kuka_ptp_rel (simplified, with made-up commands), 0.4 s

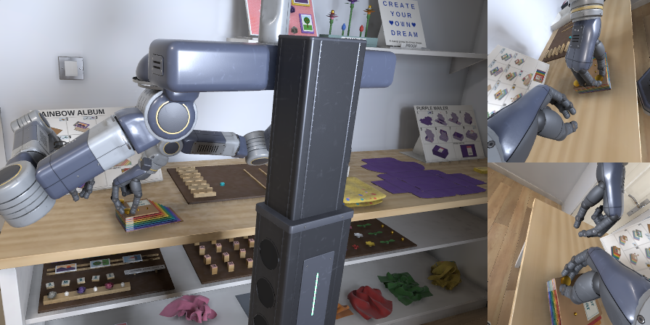R joints -9 54 -76 84 31 -67 38, 386 203 65, 0 -1 -100, 62 78 0, 13, tips 15 33 125, 24 60 125, 7 61 125, -10 43 56, -22 42 51. L joints 81 63 -82 92 93 -76 -56, 438 318 107, 0 0 -100, -48 88 0, 10, tips 15 -34 125, 23 -59 125, 6 -59 125, -10 -40 66, -22 -40 59. Torso joints 582. Base. Camera -657 515 556, 79 -53 -30, -54 -84 6

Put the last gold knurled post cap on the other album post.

R: PTP_REL {A1 0.26, A2 0.09, A3 0.06, A4 0.41, A5 0.14, A6 -0.30, A7 -0.08}
R: GRIP(17.8)
R: SET_thumb({thumb_x -1.4, thumb_y -15.4, thumb_z 3.4})
R: SET_index({index_x 1.1, index_y 9.3, index_z 2.0})
R: SET_middle({middle_x 0.3, middle_y 9.0, middle_z 2.4})
L: PTP_REL {A1 9.67, A2 -0.31, A3 -2.45, A4 14.05, A5 -9.61, A6 6.18, A7 24.33}
L: GRIP(30.3)
L: SET_thumb({thumb_x 0.2, thumb_y 10.4, thumb_z 0.5})
L: SET_index({index_x 0.0, index_y -10.3, index_z 0.0})
L: SET_middle({middle_x 0.0, middle_y -10.3, middle_z 0.0})
